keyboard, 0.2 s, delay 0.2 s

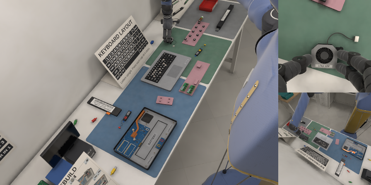R 48 1210 1512, -1 100 0, -26 0 -97, 49, tips 0 -36 177, 15 35 178, -15 35 178. Base. Camera 1239, -11 77 63, 99 14 0

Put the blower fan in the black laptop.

> x10 thumb 0 3 0 index 0 -3 0 middle 0 -3 0
